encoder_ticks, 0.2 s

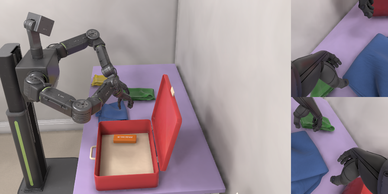R joints 77 36 -83 106 57 -68 45, 531 -55 116, -6 -3 -100, 88 47 -7, 45, tips 13 11 105, 17 69 105, 3 69 105, -10 69 103, -23 70 92. L joints 105 39 -126 114 53 -54 88, 511 134 77, -9 0 -100, -99 7 9, 45, tips 13 -11 105, 18 -68 105, 3 -68 106, -11 -69 102, -23 -69 92. Torso joints 651. Base. Camera 572 -1611 1097, 5 86 -51, 100 -5 0
2923,2458,1106,3254,2695,1274,2563,45,13,11,105,17,69,105,3,69,105,-10,69,103,-23,70,92,3247,2494,616,3350,2657,1430,3046,45,13,-11,105,18,-68,105,3,-68,106,-11,-69,102,-23,-69,92,651,0,0,2048

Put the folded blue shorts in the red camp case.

2902,2406,1092,3233,2629,1239,2664,45,13,11,105,17,68,105,3,69,105,-10,68,103,-23,70,92,3247,2494,616,3350,2657,1430,3046,44,13,-10,105,18,-69,105,3,-69,105,-11,-69,102,-23,-69,92,651,0,0,2048
